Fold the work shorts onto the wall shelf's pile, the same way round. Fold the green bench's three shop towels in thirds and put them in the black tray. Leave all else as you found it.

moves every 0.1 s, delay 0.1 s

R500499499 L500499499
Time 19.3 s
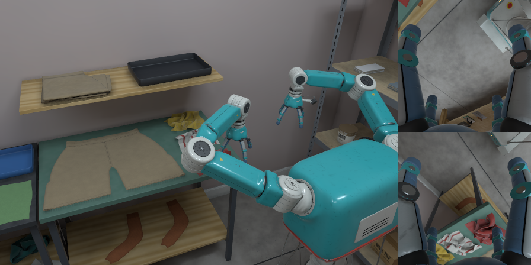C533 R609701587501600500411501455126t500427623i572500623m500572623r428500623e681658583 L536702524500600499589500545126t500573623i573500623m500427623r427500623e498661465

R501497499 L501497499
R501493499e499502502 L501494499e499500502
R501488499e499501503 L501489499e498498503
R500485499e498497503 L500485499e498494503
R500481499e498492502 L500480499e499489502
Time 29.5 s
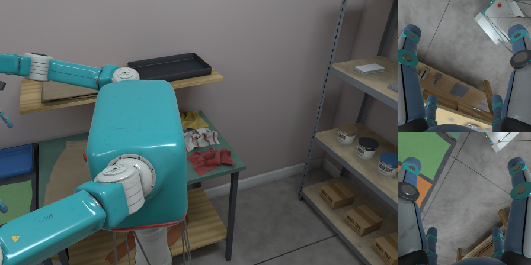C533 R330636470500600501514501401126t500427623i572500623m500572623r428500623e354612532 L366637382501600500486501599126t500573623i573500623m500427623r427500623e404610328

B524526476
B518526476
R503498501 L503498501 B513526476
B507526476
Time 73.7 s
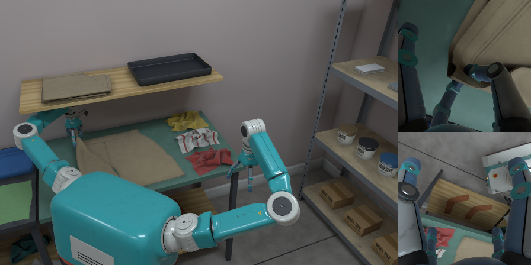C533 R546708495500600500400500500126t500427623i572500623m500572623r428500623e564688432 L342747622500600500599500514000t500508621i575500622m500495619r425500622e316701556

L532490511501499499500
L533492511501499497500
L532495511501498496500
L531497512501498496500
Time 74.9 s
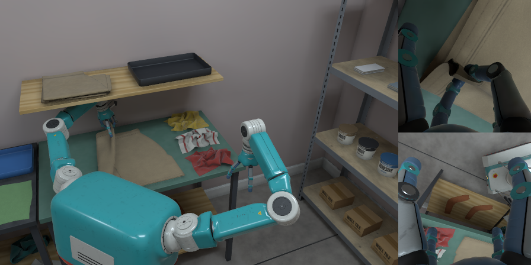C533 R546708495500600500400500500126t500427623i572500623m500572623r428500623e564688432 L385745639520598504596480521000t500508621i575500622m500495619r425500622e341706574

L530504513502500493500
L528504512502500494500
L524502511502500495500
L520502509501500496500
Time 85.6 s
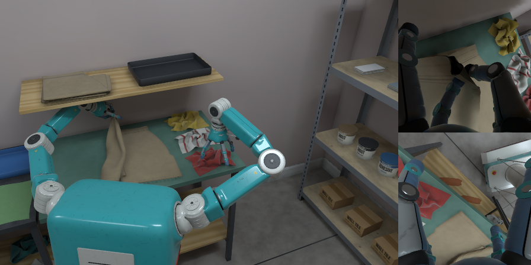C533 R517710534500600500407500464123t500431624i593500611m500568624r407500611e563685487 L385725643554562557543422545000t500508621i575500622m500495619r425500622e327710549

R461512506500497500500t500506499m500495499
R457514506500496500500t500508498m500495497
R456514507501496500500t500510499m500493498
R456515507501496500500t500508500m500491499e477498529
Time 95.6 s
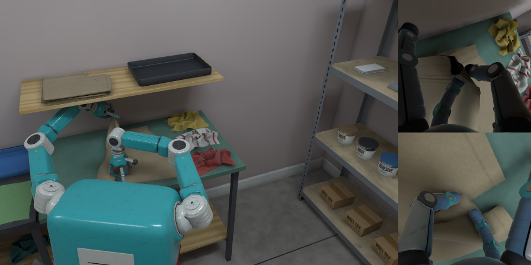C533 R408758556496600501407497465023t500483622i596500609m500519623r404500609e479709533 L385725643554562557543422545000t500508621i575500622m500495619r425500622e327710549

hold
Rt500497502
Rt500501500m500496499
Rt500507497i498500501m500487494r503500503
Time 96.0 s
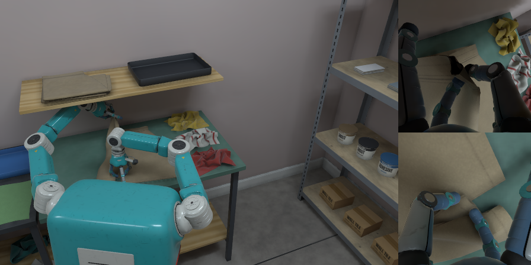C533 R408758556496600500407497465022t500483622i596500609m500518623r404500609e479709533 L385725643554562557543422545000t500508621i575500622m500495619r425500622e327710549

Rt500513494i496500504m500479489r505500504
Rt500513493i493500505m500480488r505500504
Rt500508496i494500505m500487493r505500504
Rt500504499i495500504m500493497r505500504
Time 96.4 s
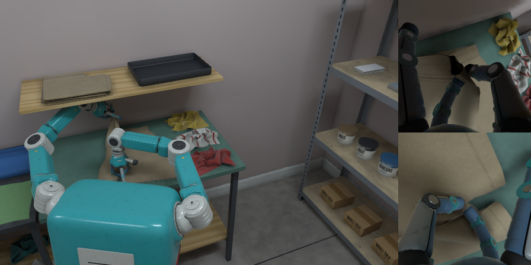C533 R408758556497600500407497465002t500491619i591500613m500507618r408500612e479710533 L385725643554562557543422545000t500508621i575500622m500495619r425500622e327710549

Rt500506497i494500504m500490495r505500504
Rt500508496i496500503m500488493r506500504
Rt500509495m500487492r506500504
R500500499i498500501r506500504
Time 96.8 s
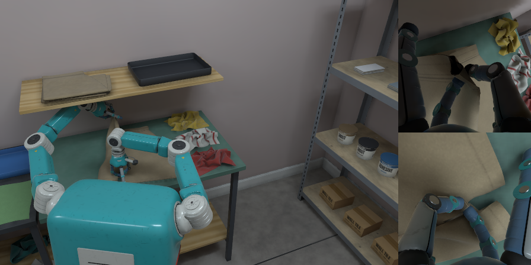C533 R408758556496600500407497465002t500491620i585500618m500506618r412500615e479710533 L385725643554562557543422545000t500508621i575500622m500495619r425500622e327710549

Ri499500500r506500504
hold
Rt500509495i498500501
Ri495500502
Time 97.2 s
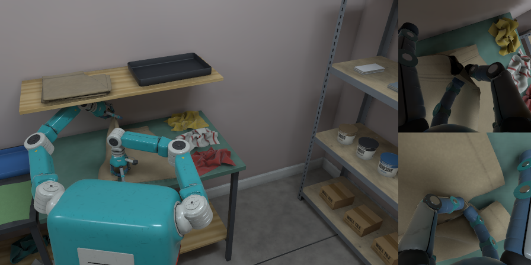C533 R408758556496600501407497465001t500491620i583500618m500506619r415500617e479709533 L385725643554562557543422545000t500508621i575500622m500495619r425500622e327710549

Ri495500503r503500502
Ri496500502
Ri496500502
Ri497500501r502500501
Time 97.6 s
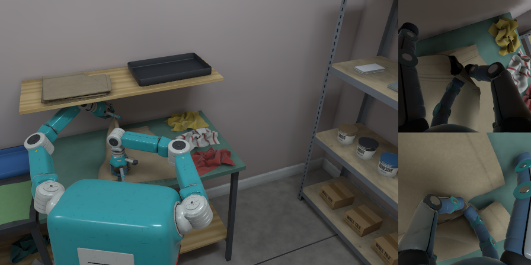C533 R408758556496600501407497465001t500492620i579500620m500506619r415500617e479709533 L385725643554562557543422545000t500508621i575500622m500495619r425500622e327710549

hold
Ri498500501
Rr504500502
hold
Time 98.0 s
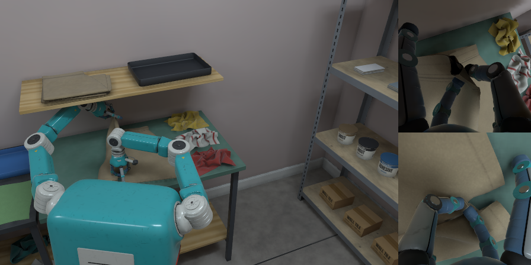C533 R408758556496600501407497465001t500492620i576500622m500506619r415500617e479709533 L385725643554562557543422545000t500508621i575500622m500495619r425500622e327710549

R500500499r505500503
Rr506500503
hold
R501498498
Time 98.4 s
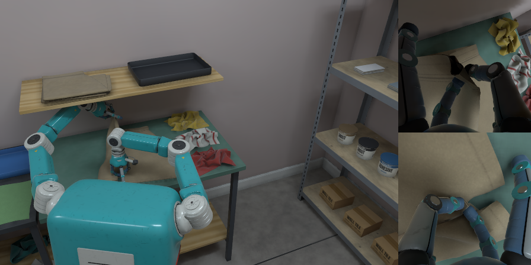C533 R408758556496600501407497465001t500492620i576500622m500506619r417500618e479709533 L385725643554562557543422545000t500508621i575500622m500495619r425500622e327710549

R502495497r506500503
R503491497499500500500r506500503
R504487496r506500503
R504485496
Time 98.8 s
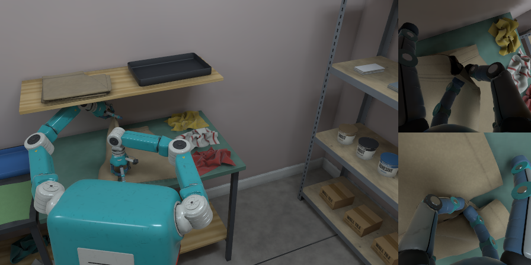C533 R408756555496600500407496465001t500492620i575500622m500506619r421500620e480708534 L385725643554562557543422545000t500508621i575500622m500495619r425500622e327710549

R504485496m500487492
R504484495499500501500
R504484495
R504486496t500509495
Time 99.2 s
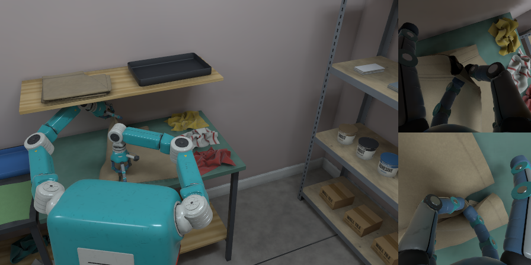C533 R410750554495600499407495465001t500492620i575500622m500506619r424500622e483705534 L385725643554562557543422545000t500508621i575500622m500495619r425500622e327710549

R503489497499500500500m500486492
R502492498
Rt500510494m500486491
R500498499
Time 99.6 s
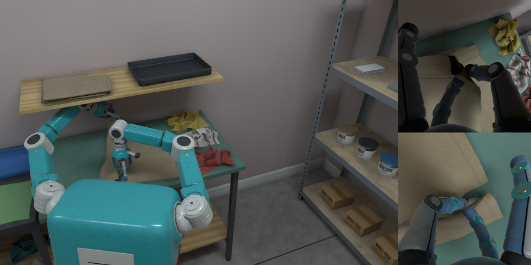C533 R411746553495600498407495465001t500491620i575500622m500506619r424500622e483704534 L385725643554562557543422545000t500508621i575500622m500495619r425500622e327710549

Rt500511494m500486491
hold
hold
Rm500485490
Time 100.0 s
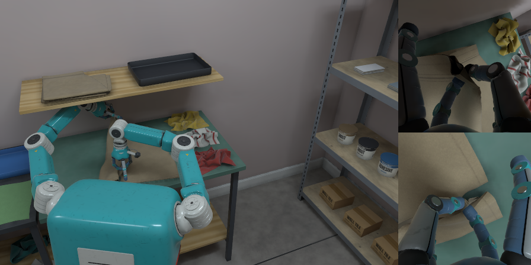C533 R411746553495600498407495465001t500492621i575500622m500506620r424500622e483704534 L385725643554562557543422545000t500508621i575500622m500495619r425500622e327710549

R500497498500500501500
R500494497500500502500e504495500
R501489496499500504500
R502484493497500507500
R502481491496500509500
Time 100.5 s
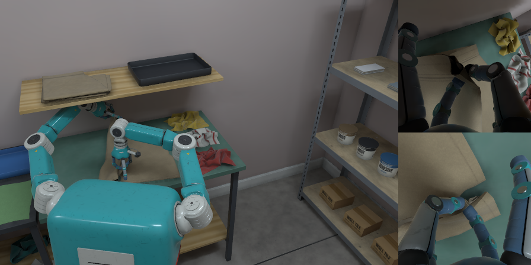C533 R412743551491600497407490465000t500492621i575500622m500506620r424500622e487702534 L385725643554562557543422545000t500508621i575500622m500495619r425500622e327710549

R502478491496500510500
R501477491496500510500
R502477490496500510500
R502477490496500510500
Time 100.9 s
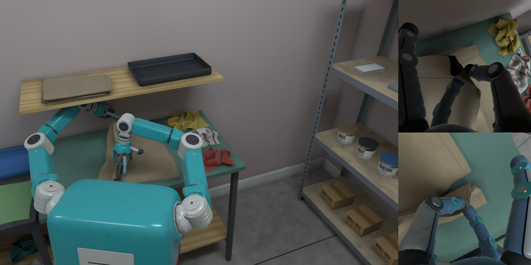C533 R412734548476597491410475466000t500492621i575500622m500506620r424500622e493702534 L385725643554562557543422545000t500508621i575500622m500495619r425500622e327710549

R502477490496500511500
R502478491496500511500
R502478490496500510500
R501478491496500510500
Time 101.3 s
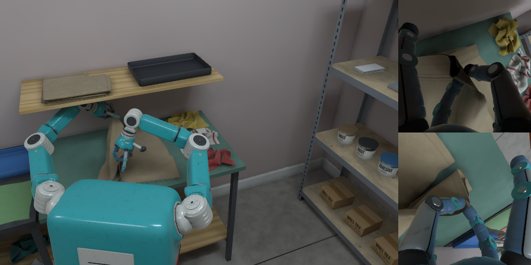C533 R412726544463592486414460468000t500492621i575500622m500506620r424500622e498703535 L385725643554562557543422545000t500508621i575500622m500495619r425500622e327710549

R501479491496499510500
R502481492497500508500
R501485493498500506500
R501490495498500504500
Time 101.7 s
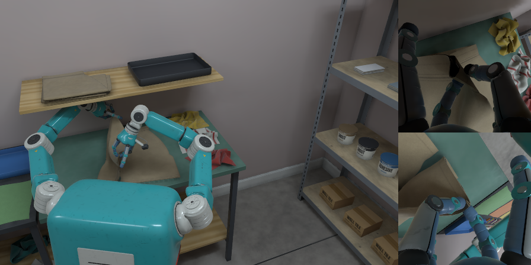C533 R413716540449584481421446470000t500492621i575500622m500506620r424500622e503705535 L385725643554562557543422545000t500508621i575500622m500495619r425500622e327710549

Rt500511493
R500498499
hold
hold
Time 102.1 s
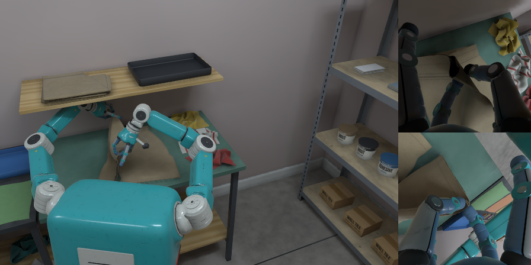C533 R413715540447583480423444471000t500492621i575500622m500505620r424500622e503705535 L385725643554562557543422545000t500508621i575500622m500495619r425500622e327710549

hold
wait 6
R498495497500500501500e502495499 L494498496500501500500
R496490494500500502500e500494499 L487497493501502500500
R494485492499500504500 L479496489501503499500
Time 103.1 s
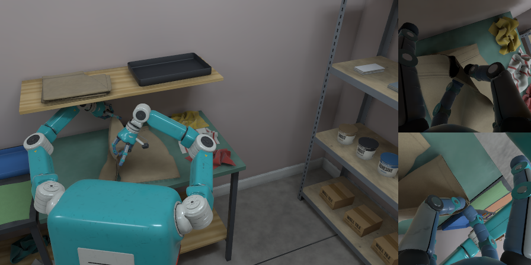C533 R412714539446582480423443471000t500492621i575500622m500505620r424500622e504704535 L383725642554562556543422545000t500508621i575500622m500495619r425500622e326710549

R493482490498500505500 L474496487501504499500
R492481489498500505500 L471497485501504499500
R491480488498500505500 L471496485501504499500
R491480488498500505500 L471496485501504499500
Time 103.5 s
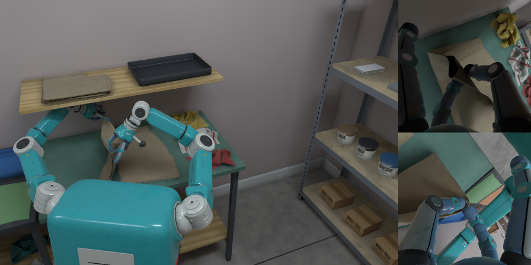C533 R408706535440577477428436473000t500492621i575500622m500505620r424500622e502702534 L370724636559560554545420541000t500508621i575500622m500495619r425500622e315712542

R492480489498500505500 L472496485501504499500
R492480489498500505500 L471497485501504499500
R492481489499500505500 L472497486501504499500
R494484491499500504500 L478496488501503499500
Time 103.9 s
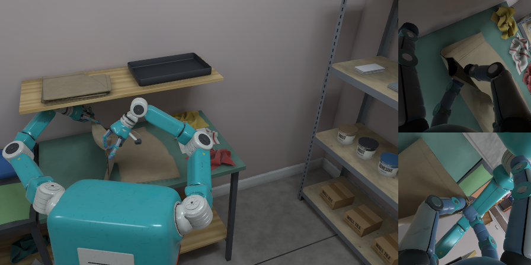C533 R405697530435572476433430475000t500492621i575500622m500505620r424500622e499700534 L358723630563559551546419537000t500508621i575500622m500495619r425500622e307713536

R496489494499500503500 L484497491500502499500
R498493496 L492498495500502500500
hold
hold
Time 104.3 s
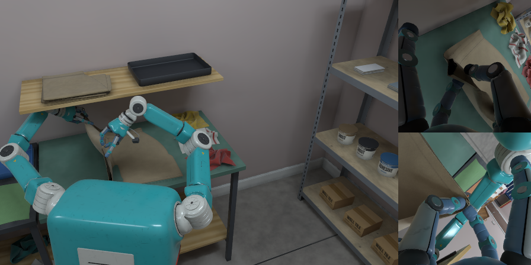C533 R404695529433570475435428475000t500492621i575500622m500505620r424500622e499699534 L354722628564558550546419536000t500508621i575500622m500495619r425500622e305713534

R500499499
hold
hold
hold
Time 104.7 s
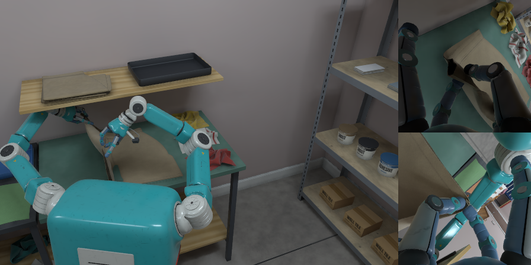C533 R404695529433570475435428475000t500492621i575500622m500505620r424500622e499699534 L354722628564558550546419536000t500508621i575500622m500495619r425500622e305713534

hold
hold
hold
hold
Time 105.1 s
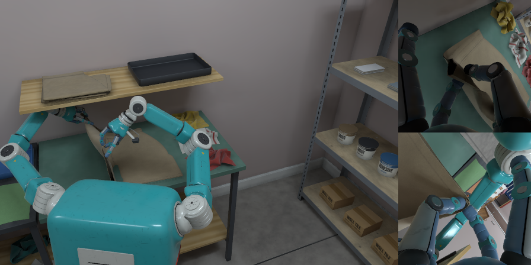C533 R404695529433570475435428475000t500492621i575500622m500505620r424500622e499699534 L354722628564558550546419536000t500508621i575500622m500495619r425500622e305713534

hold
hold
hold
hold
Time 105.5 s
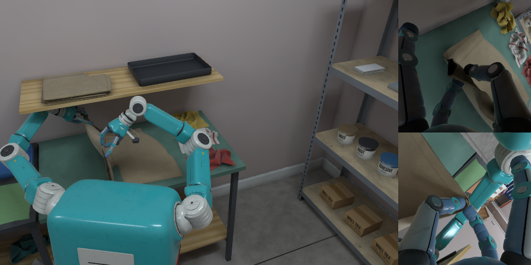C533 R404695529433570475435428475000t500492621i575500622m500505620r424500622e499699534 L354722628564558550546419536000t500508621i575500622m500495619r425500622e305713534

hold
hold
hold
hold
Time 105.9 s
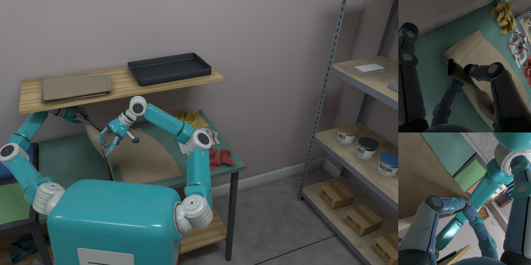C533 R404695529433570475435428475000t500492621i575500622m500505620r424500622e499699534 L354722628564558550546419536000t500508621i575500622m500495619r425500622e305713534

R503495501500500501500 L503497501501499499500
R506491504499500502500 L507496503
R511488508499500502500 L512496505501499499500
R515488510499500503500 L516494507502499498500
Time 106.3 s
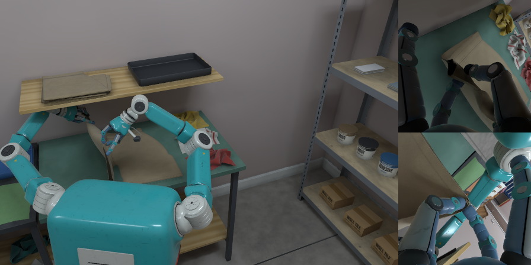C533 R405693530432569474436427476000t500492621i575500622m500505620r424500622e499699534 L356722629564557551545418535000t500508621i575500622m500495619r425500622e306713535

R522490512 L520493509502499497500
R529494513499500502500e523504499 L524493510502499498500
R533499513 L525494511502498498500
R535503512 L527495511502498498500
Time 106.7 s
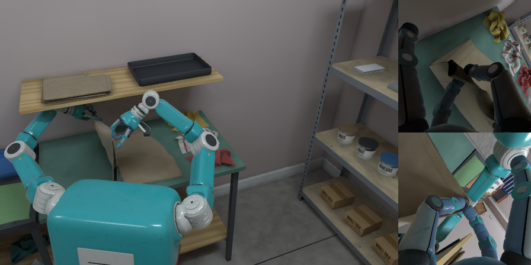C533 R418690537429566473439425477000t500492621i575500622m500505620r424500622e509701533 L367720634565553554541415534000t500508621i575500622m500495619r425500622e312713540

R534507511 L527498510501498499500
R534509511 L527499510501498500500
R533511511 L526500509500497500500
R532513511501500499500 L526501509500497500500
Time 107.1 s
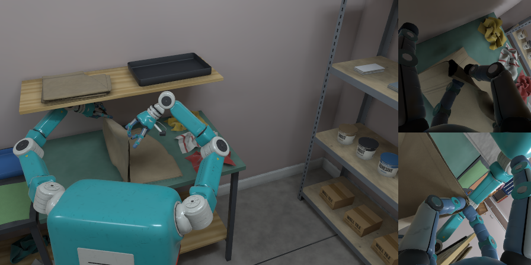C533 R433694542429565473439424477000t500492621i575500622m500505620r424500622e519707532 L379720639564552556539415535000t500508621i575500622m500495619r425500622e319713545

R532515510501500498500 L526504509499498501500
R531517509501500497500 L526506510499498501500
R530519509501499496500 L525508509499497502500
R529520509502499495500 L525510509498497502500
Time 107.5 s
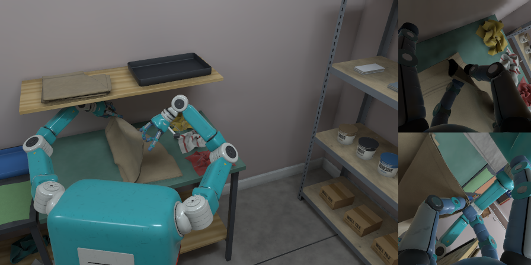C533 R445701546431568474436427476000t500492621i575500622m500505620r424500622e526712530 L389723643562554557539416537000t500508621i575500622m500495619r425500622e325713549

R528522509502500495500 L524512509498497502500
R526523508502500495500e519509491 L522514508498498502500
R524525507502500495500 L520516508498498503500
R523525506501500496500 L519516507498498503500
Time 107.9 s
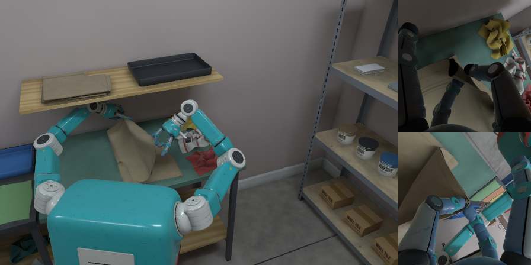C533 R458713551437574476431433473000t500492621i575500622m500505620r424500622e536717526 L400730647557559558541419542000t500508621i575500622m500495619r425500622e337714554

R520523506501500497500 L517515506498498502500
R515519504501500498500 L513512505498499501500
R511513502 L509508503499499501500
R508509502501500499500 L506505502
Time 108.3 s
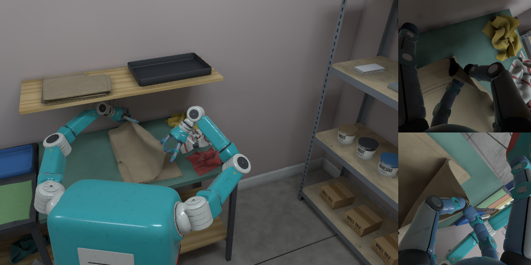C533 R465722553439576477429435473000t500492621i575500622m500505620r424500622e540722523 L405736650555561557542421545000t500508621i575500622m500495619r425500622e344715555

R504504501 L504502501500500501500
hold
hold
hold
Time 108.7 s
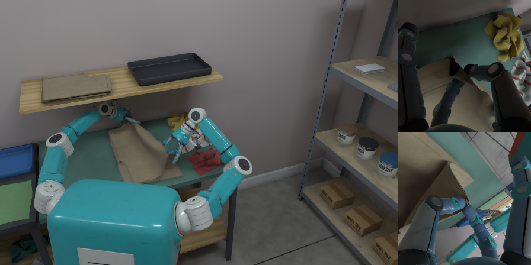C533 R466724554440576477429435472000t500492621i575500622m500505620r424500622e541723522 L407737650554562557543422545000t500508621i575500622m500495619r425500622e346715556

hold
hold
hold
hold
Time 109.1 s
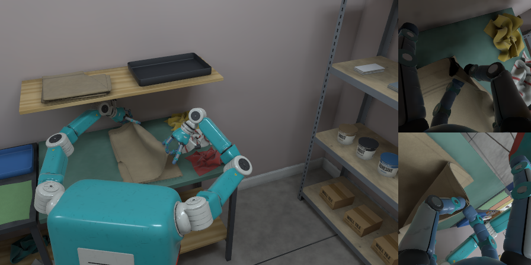C533 R466724554440576477429436472000t500492621i575500622m500505620r424500622e541723522 L407737650554562557543422545000t500508621i575500622m500495619r425500622e346715556

R496495497 L497496498
R491490496 L493493496501500499500
R485485494499500501500 L489489494502501498500
R481481492 L486486493502501498500
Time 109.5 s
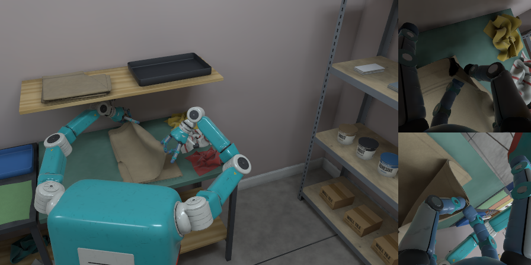C533 R464721553440576477429435473000t500492621i575500622m500505620r424500622e540722523 L405736649554561557542421544000t500508621i575500622m500495619r425500622e344715555

R478477491500500502500 L484484493502501498500
R474475490500500502500 L481483491502502498500
R473474489499500502500 L480483491502502498500
R472474489499500502500 L479484491502502498500
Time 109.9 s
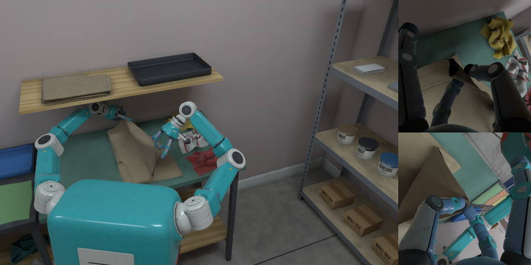C533 R452710549438574476431433473000t500492621i575500622m500505620r424500622e532716528 L396729646558557558541418540000t500508621i575500622m500495619r425500622e334714552

R471476489499500502500 L479486490502502498500
R470479488499500502500 L478488489501502499500
R468481488500500502500e482485505 L477488490501502499500
R467482488500500502500 L477489490501502499500
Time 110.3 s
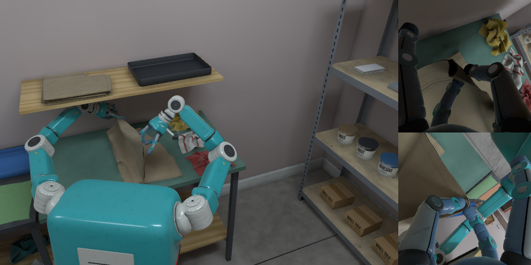C533 R439701544436572475432431474000t500492621i575500622m500505620r424500622e523709531 L387724642561555557540416537000t500508621i575500622m500495619r425500622e325713548

R467483488499500503500 L477492490500502499500
R467485488 L477494490500502500500
R467488488500501502500 L477497490
R466491487 L476500490500502501500
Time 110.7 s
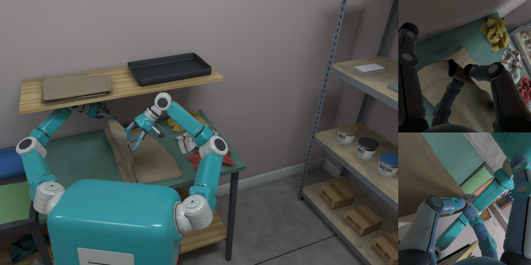C533 R426696540434570475434429475000t500492621i575500622m500505620r424500622e515705533 L378722639562555556541416536000t500508621i575500622m500495619r425500622e319713545

R468496489500500501500 L479502491499502501500
R472500491 L482502493
R479501493 L486502494
R486500494 L490500495500501501500
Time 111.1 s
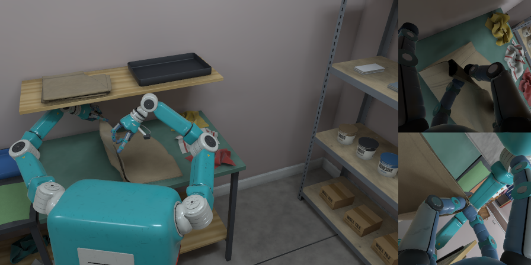C533 R413695536433570475435428475000t500492621i575500622m500505620r424500622e505702534 L369723635563556554542417537000t500508621i575500622m500495619r425500622e314714541

R493499496 L495499497
hold
hold
hold
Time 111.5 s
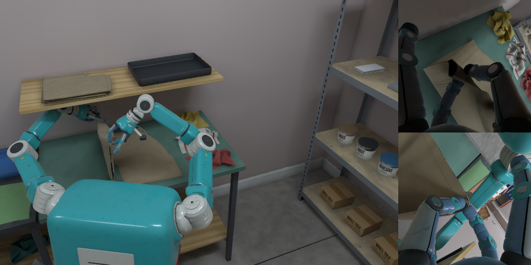C533 R410696535433570475435428475000t500492621i575500622m500505620r424500622e503702534 L367724634563556554543417536000t500508621i575500622m500495619r425500622e312714540

hold
hold
hold
hold
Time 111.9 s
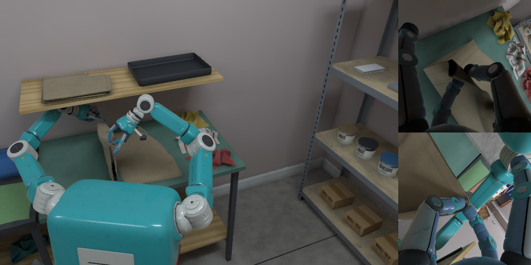C533 R410696535433570475435428475000t500492621i575500622m500505620r424500622e503702534 L367724634563556554543417536000t500508621i575500622m500495619r425500622e312714540

hold
hold
hold
hold
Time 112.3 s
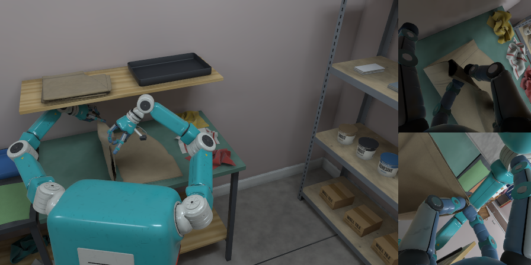C533 R410696535433570475435428475000t500492621i575500622m500505620r424500622e503702534 L367724634563556554543417536000t500508621i575500622m500495619r425500622e312714540

hold
hold
hold
R505499501 L504498500500499500500
R512500503 L508497502500499499500
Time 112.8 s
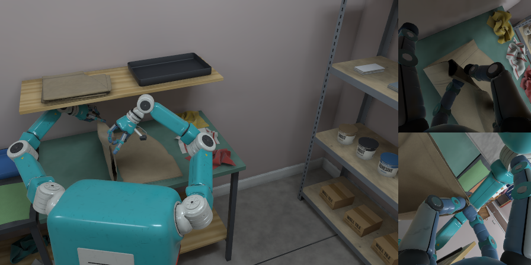C533 R411696535433570475435428475000t500492621i575500622m500505620r424500622e503702534 L368724635562556554543417537000t500508621i575500622m500495619r425500622e312714540

R519503505 L513496504501499499500
R523506506500500499500 L517495506501499499500
R527513507e524510498 L521496507501499499500
R529520508501500499500e525515498 L522498508501498499500
